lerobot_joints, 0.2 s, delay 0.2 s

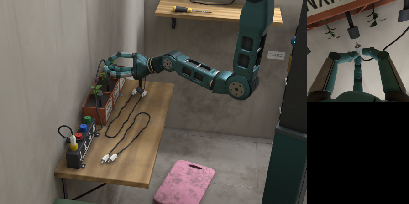R joints 3 -4 104 5 -36 -56, 577 62 163, 86 50 1, -36 59 72, 4, tips 0 -7 147, 17 10 152, -4 3 148. Torso joints 812. Base. Camera -303 1299 955, 41 -74 -53, -87 -49 2
{"j1.pos": 2.7, "j2.pos": -4.4, "j3.pos": 103.7, "j4.pos": 4.6, "j5.pos": -36.4, "j6.pos": -56.0, "grip.pos": 3, "thumb_x.pos": 0.0, "thumb_y.pos": -6.9, "thumb_z.pos": 147.4, "index_x.pos": 16.8, "index_y.pos": 9.7, "index_z.pos": 152.5, "middle_x.pos": -4.5, "middle_y.pos": 2.6, "middle_z.pos": 148.0, "t1.pos": 811.7, "forward.pos": 0.0, "left.pos": 0.0, "turn_left.pos": 0.0}

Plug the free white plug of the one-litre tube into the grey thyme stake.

{"j1.pos": 2.9, "j2.pos": -4.7, "j3.pos": 101.2, "j4.pos": 5.5, "j5.pos": -32.6, "j6.pos": -57.0, "grip.pos": 27, "thumb_x.pos": 0.0, "thumb_y.pos": 19.7, "thumb_z.pos": 127.3, "index_x.pos": -27.6, "index_y.pos": -16.1, "index_z.pos": 110.0, "middle_x.pos": 28.6, "middle_y.pos": -16.4, "middle_z.pos": 112.8, "t1.pos": 811.7, "forward.pos": -0.1, "left.pos": 0.0, "turn_left.pos": 0.0}
